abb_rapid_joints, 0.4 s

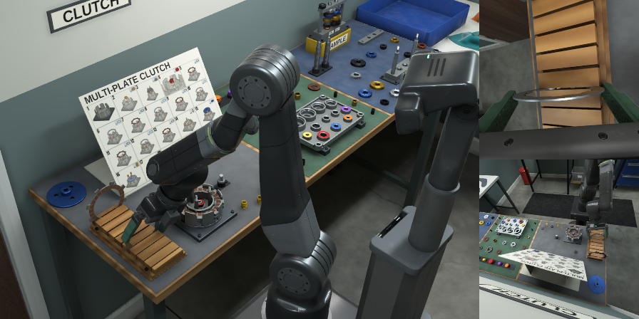R joints -18 22 112 37 24 -10, 444 130 924, 33 37 -87, 1 -92 -39, 110. Torso joints 434. Base. Camera -395 713 1945, 53 -58 -62, -73 -69 2
MoveAbsJ [-18.3,21.6,112.5,37.1,23.9,-9.8], vmax, fine, tool0;
g_MoveTo 110.0;
Set_torso [434.2];
Set_base [0.0,0.0,0.0];

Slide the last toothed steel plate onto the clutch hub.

MoveAbsJ [-18.4,21.7,112.4,37.1,23.8,-9.8], vmax, fine, tool0;
g_MoveTo 80.0;
Set_base [0.0,-0.1,0.0];
